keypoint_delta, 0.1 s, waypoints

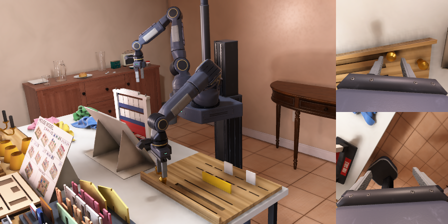R -219 440 2258, 0 100 0, 19 0 98, 110. L -71 660 1294, 0 100 0, -39 0 92, 46. Base. Camera 737, -2 29 96, 100 7 0

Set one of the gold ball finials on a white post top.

R500500500500500500500500500 L503515499499500499500500499 B500500500
